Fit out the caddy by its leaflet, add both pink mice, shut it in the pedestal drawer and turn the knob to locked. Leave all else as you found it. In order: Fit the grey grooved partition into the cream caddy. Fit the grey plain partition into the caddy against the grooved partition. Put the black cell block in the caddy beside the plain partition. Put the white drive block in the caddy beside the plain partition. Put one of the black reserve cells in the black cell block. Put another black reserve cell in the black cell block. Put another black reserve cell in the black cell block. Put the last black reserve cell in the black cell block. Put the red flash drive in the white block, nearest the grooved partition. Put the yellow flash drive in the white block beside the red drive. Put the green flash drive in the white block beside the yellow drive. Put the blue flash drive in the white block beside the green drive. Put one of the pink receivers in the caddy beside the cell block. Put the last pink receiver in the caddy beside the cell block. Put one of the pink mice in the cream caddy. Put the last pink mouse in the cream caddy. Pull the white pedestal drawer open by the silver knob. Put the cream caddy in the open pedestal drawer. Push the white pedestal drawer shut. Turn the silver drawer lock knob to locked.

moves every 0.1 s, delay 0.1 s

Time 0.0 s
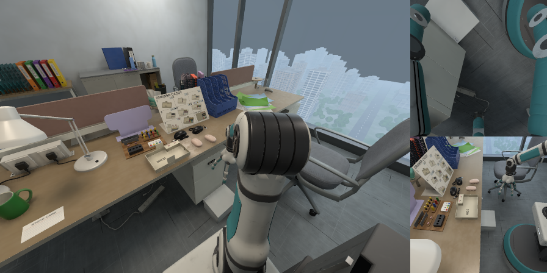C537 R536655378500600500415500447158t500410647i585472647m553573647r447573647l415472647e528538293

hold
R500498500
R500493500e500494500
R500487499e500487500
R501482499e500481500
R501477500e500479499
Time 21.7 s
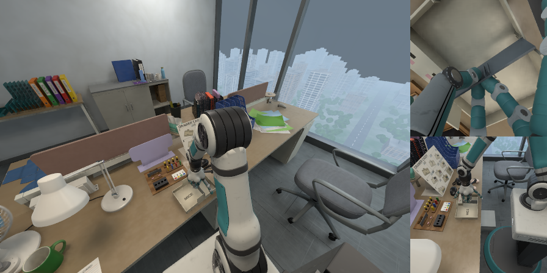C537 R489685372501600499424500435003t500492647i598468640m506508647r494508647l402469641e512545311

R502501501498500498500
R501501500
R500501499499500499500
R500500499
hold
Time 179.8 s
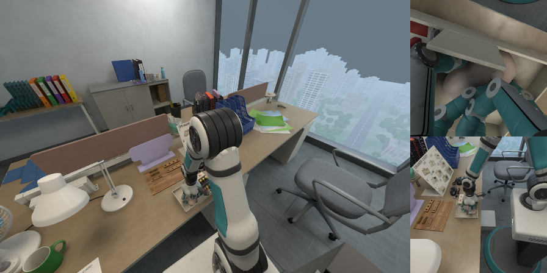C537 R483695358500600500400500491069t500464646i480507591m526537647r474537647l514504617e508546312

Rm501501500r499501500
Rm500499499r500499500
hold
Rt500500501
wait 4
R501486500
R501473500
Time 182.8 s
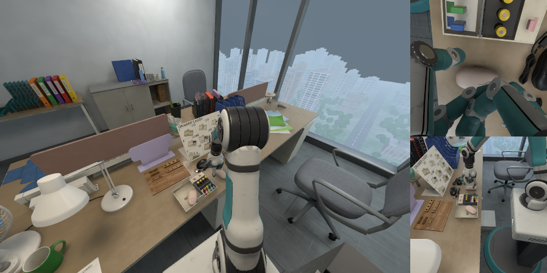C537 R518674392500600499519501598073t500461647i480507591m528538647r473538647l514504617e523545315

R521499518500531500500
R520502518500530499500
R516515515500524499500
R512527510501517500500
R506528505501509500500
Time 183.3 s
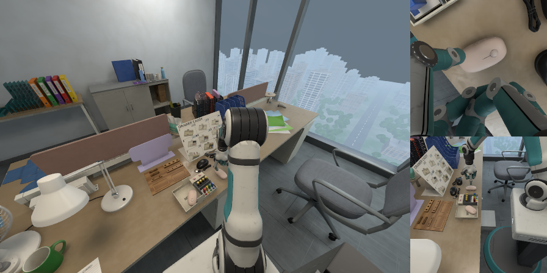C537 R528677402500600499568501573073t500461647i480507591m528538647r473538647l514504617e527550323

R502522500
R500512498
hold
R500499499
hold
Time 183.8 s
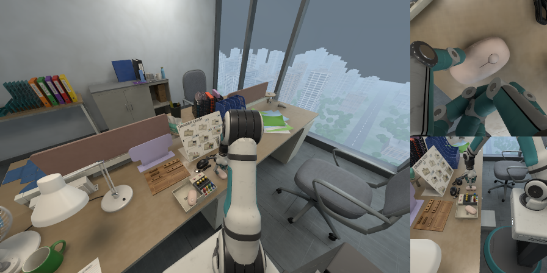C537 R530687403500600500574500567073t500461647i480507591m528538647r473538647l514504617e528554329

hold
hold
R500499499
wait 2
R499505499500502500500
R499511499500504500500
R499515499500504500500
R500516499
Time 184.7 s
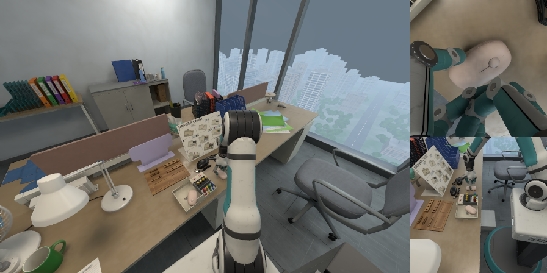C537 R529690403500600500576500565073t500461647i480507591m528538647r473538647l514504617e527555330

R500515499
R500513500
R500507500
hold
hold
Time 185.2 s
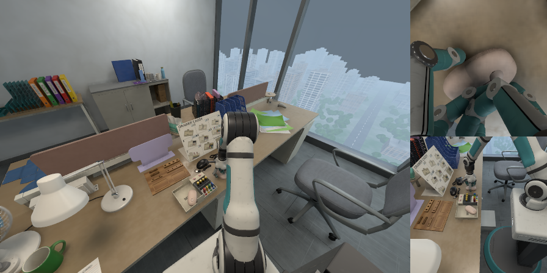C537 R529697403500600500577500564073t500461647i480507591m528538647r473538647l514504617e527559335

Rt500506500m495494500r505493500
hold
Rr504494500
hold
Rt500504499m499497500r503495499
Rt500506498m498496500r503493499
Rt500508496m498495499r504491498
Rt500510495m497494499r504491498
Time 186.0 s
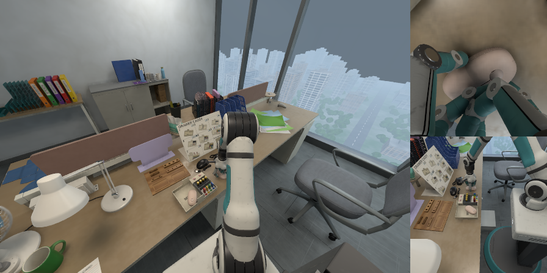C537 R529697403500600500577500564060t500466647i480507591m523532647r477533647l514504617e527559335

Rt500512495r505490497
Rt500513494m497494498
hold
hold
R500487499
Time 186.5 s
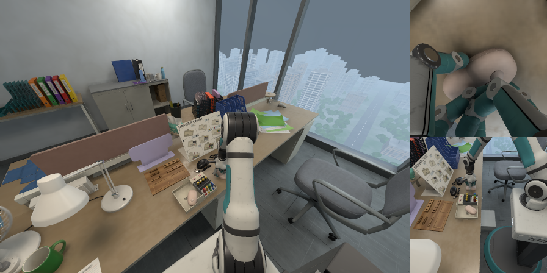C537 R529697403500600500577500564059t500467646i480507591m523532647r477533647l514504617e527559335

R500473499
R498461497500501500500
R493457494499502499500
R478465486498506497500
R463478477497509495500
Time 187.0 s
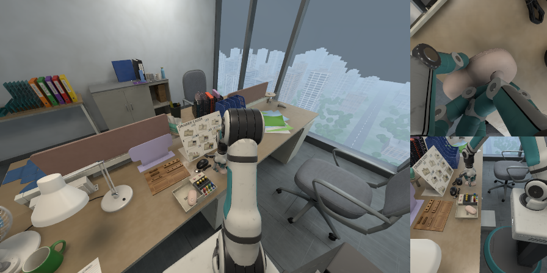C537 R524679400502600499580499560059t500468645i480507591m523532647r477533647l514504617e525550323

R456489472496510493500
R454494471495511493500
R454496470495512494500
R454496471496512494500
R454497470496511493500
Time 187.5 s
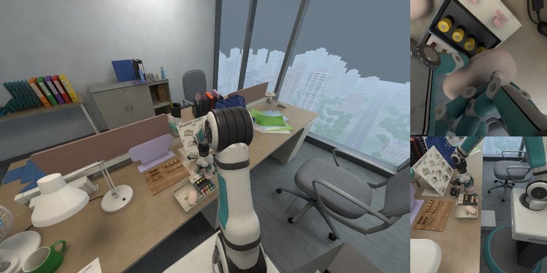C537 R502675386513599491589493545059t500468645i480507591m523532647r477533647l514504617e516547317

R454497470495511493500
R455497471495512494500
R456498472495512494500
R458506473496511495500
R463515477496509495500
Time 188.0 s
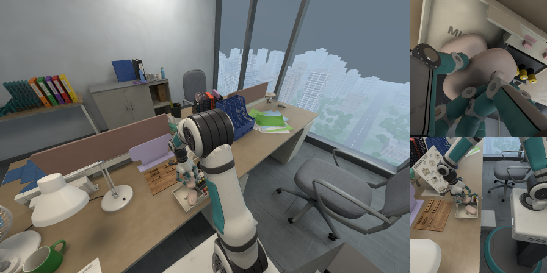C537 R477674369523595479595483525059t500468645i480507591m523532647r477533647l514504617e504549315

R477522486497506497500
R492524494
R500515498
R501504500
hold
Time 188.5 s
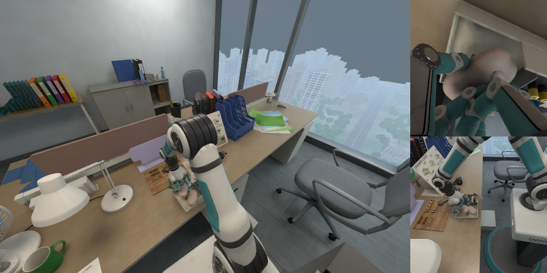C537 R469684364525593474596479519059t500468645i480507591m523532647r477533647l514504617e495555320

hold
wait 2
R502499500
hold
R502500500
hold
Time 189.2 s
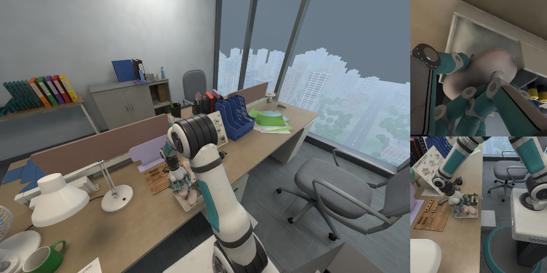C537 R469684364525593474596480519059t500468645i480507591m523532647r477533647l514504617e496555320

hold
hold
R501504500
R501510500
R501514500501501500500
R501514500
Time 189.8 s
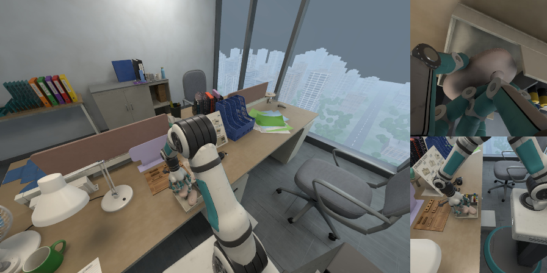C537 R469687364525593474596480519059t500468645i480507591m523532647r477533647l514504617e495556322

R501512499
R501509500
R501504500
hold
hold
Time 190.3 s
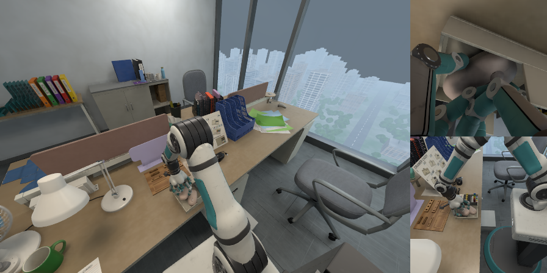C537 R469693364525594475596479518059t500468645i480507591m523532647r477533647l514504617e493558324

Rt500496500m504506500r495507500
Rt500495500m505507500
Rt500493500
Rt500496500m502503500r497504500
Rt500499501m500499500r499500500
